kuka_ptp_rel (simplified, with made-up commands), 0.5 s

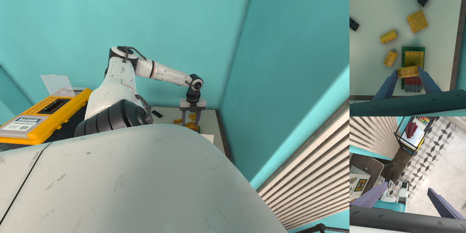R joints 133 39 -97 110 -51 98 -108, 343 -144 419, 0 0 -100, 0 -100 0, 128. L joints 24 95 -46 93 -86 67 76, 333 574 97, 0 0 -100, 97 -23 0, 63. Torso joints 378. Base. Head 73 40. Camera 94 81 607, 22 74 -64, 96 -29 0

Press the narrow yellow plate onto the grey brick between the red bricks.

R: PTP_REL {A1 0.01, A2 0.06, A3 0.01, A4 0.06, A5 0.00, A6 -0.01, A7 0.00}
L: PTP_REL {A1 -0.39, A2 -3.34, A3 0.69, A4 1.75, A5 -3.89, A6 0.16, A7 -4.18}
L: GRIP(52.8)
